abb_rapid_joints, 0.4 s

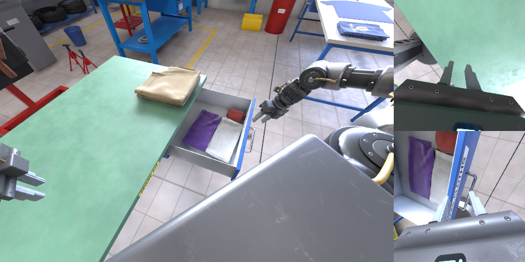R joints 87 92 -108 108 -52 3 -52, 374 -543 801, 25 23 -94, -36 -88 -31, 45. L joints 132 35 -121 137 -63 20 -83, 386 240 1001, 0 0 -100, 100 0 0, 28. Torso joints 679. Base. Head -30 54. Camera 113 -37 1365, 51 -29 -81, -50 -87 0
T_ROB_R: MoveAbsJ [87.2,92.2,-108.4,108.5,-52.0,2.5,-52.1], vmax, fine, tool0;
T_ROB_R: g_MoveTo 44.7;
T_ROB_L: MoveAbsJ [132.2,35.3,-120.5,136.8,-62.8,20.3,-83.0], vmax, fine, tool0;
T_ROB_L: g_MoveTo 27.9;
Set_torso [679.0];
Set_base [0.0,0.0,0.0];
Set_head [-30.1,54.0];

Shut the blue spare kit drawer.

T_ROB_R: MoveAbsJ [89.5,99.4,-120.6,108.6,-36.5,7.5,-47.3], vmax, fine, tool0;
T_ROB_R: g_MoveTo 38.7;
T_ROB_L: MoveAbsJ [131.9,35.2,-120.6,136.8,-62.8,19.8,-83.0], vmax, fine, tool0;
Set_torso [681.3];
